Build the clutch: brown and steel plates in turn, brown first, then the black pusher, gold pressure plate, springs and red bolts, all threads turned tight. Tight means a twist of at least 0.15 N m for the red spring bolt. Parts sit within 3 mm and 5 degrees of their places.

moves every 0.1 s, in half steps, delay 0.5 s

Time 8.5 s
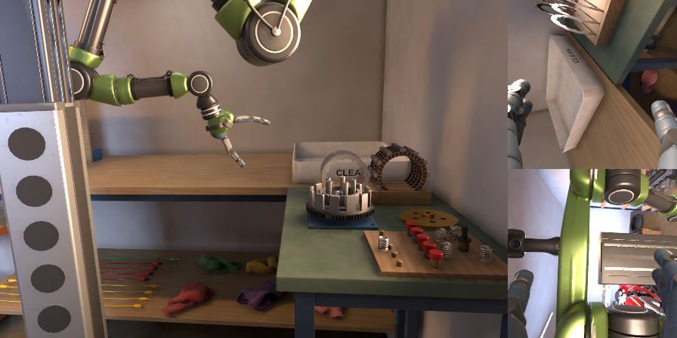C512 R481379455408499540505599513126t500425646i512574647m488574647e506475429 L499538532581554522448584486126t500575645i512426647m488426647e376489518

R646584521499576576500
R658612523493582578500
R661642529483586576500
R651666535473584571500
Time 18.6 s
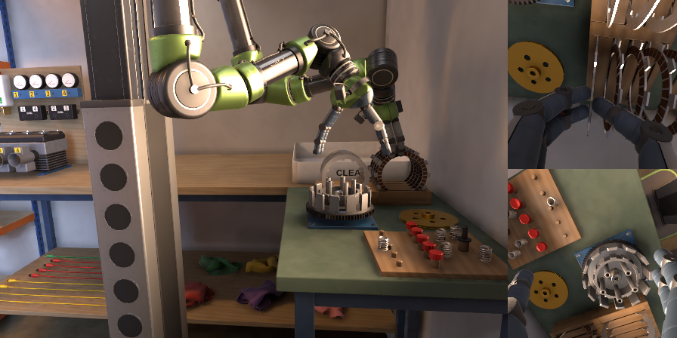C512 R553532451499599489411504545126t500425646i512574647m488574647e467498419 L595543497524597494513503599001t500508643i512490645m488490645e501496519

Lt500496500i500504500m500504500
Lt500495500
Lt500494500i500505500m500505500
Lt500495500i500505500m500505500
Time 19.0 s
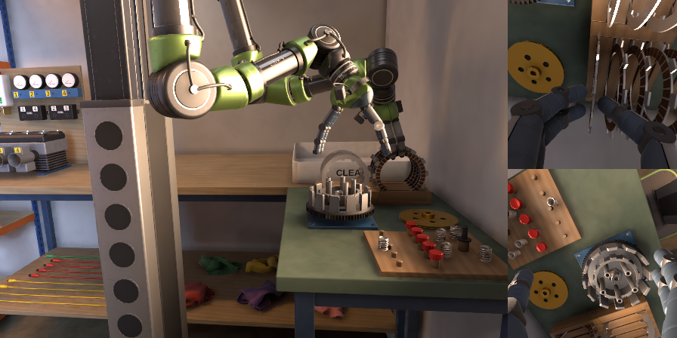C512 R553532451499599489411504545126t500425646i512574647m488574647e467498419 L595543497524597494514503599012t500514645i512486646m488486646e501496519

Lt500495500i500505500m500505500
Lt500498499i500501500m500501500
Lt500488494i500508496m500508496
Lt500479488i500515492m500515492
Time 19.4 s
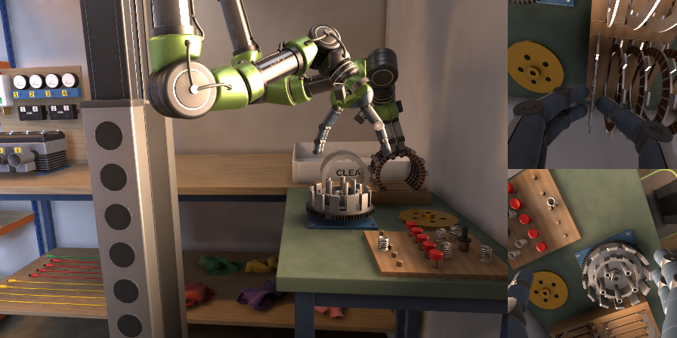C512 R553532451499599489411504545126t500425646i512574647m488574647e467498419 L595543497524597494513503599006t500511646i512488646m488488646e501496519

Lt500475484i500519489m500520489
Lt500476485i500519490m500519490
Lm500519490
Lt500477486
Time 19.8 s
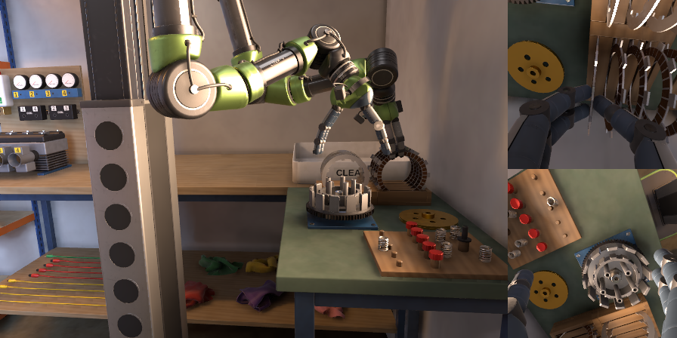C512 R553532451499599489411504545126t500425646i512574647m488574647e467498419 L595543497524597494513503599000t500508646i512491647m488491647e501496519

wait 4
L496496501
hold
hold
hold
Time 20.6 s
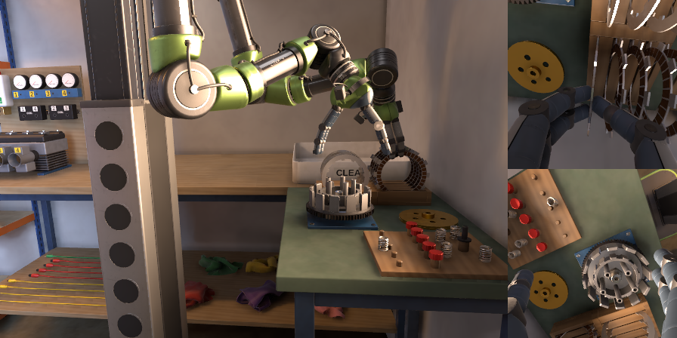C512 R553532451499599489411504545126t500425646i512574647m488574647e467498419 L595543497524597494514503599000t500506644i512492646m488492646e501496519

L498466500
L498434500
L494412499494498499500
L490420499486496498500
L484448498475492497500
L478478499467488496500
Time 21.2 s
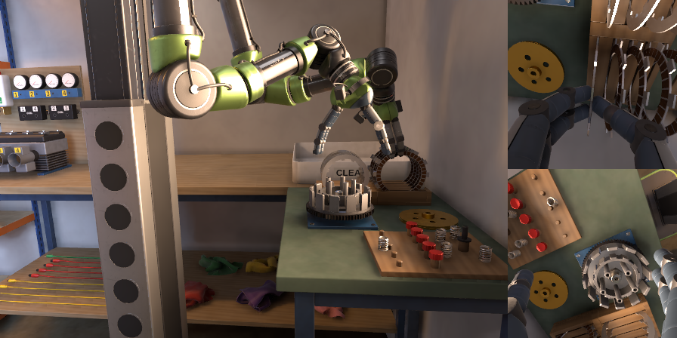C512 R553532451499599489411504545126t500425646i512574647m488574647e467498419 L595543497524597494514503599000t500506644i512492646m488492646e501496520

L473498497461484497500
L471504496457484496500
L469504496457484496500
L465506494457484496500
